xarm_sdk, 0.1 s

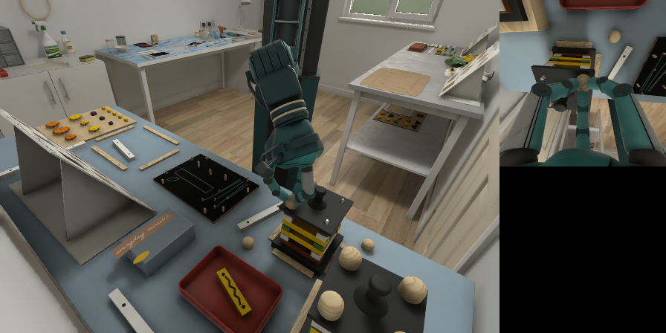R 504 83 161, -5 12 -99, -80 -60 -3, 15, tips 0 -15 152, 15 8 153, -13 7 153. Base. Camera 900 75 501, -80 -17 -58, -23 97 3
arm.set_servo_cartesian([504.1, 83.1, 161.4, -178.1, 7.0, -53.1])
arm.set_gripper_position(85)
arm.move_thumb(0.0, -15.2, 152.4)
arm.move_index(14.6, 8.4, 153.4)
arm.move_middle(-12.9, 7.4, 153.1)
base.move(0.0, 0.0, 0.0)

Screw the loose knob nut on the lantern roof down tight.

arm.set_servo_cartesian([505.6, 82.8, 163.3, -175.9, 5.4, -33.9])
arm.set_gripper_position(79)
arm.move_thumb(0.0, -15.5, 152.7)
arm.move_index(11.6, 6.4, 150.4)
arm.move_middle(-13.9, 8.4, 151.1)
base.move(0.2, 0.0, 0.0)
